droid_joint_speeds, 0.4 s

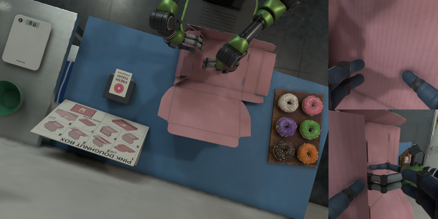R joints 8 -2 108 21 -102 -98, 451 -112 131, 0 86 -50, -15 50 85, 51, tips 0 -34 145, 12 34 146, -12 34 147. L joints -27 11 86 -15 -105 -61, 492 -10 34, 5 -40 -92, -8 91 -40, 52, tips 0 36 146, 12 -34 146, -12 -34 146. Torso joints 679. Base. Camera 793 -157 1377, -3 -1 -100, -28 96 0

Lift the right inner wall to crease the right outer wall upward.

[0.01, -0.02, 0.10, -0.04, -0.04, 0.02, 0.59, 0.000, -0.003, 0.000, 0.000, 0.000, 0.000, 0.000, 0.000, 0.000, 0.00, 0.00, 0.00, 0.00, 0.00, 0.00, 0.45, 0.000, 0.000, 0.000, 0.000, 0.000, 0.000, 0.000, 0.000, 0.000, 0.000, 0.000, 0.000, 0.000]
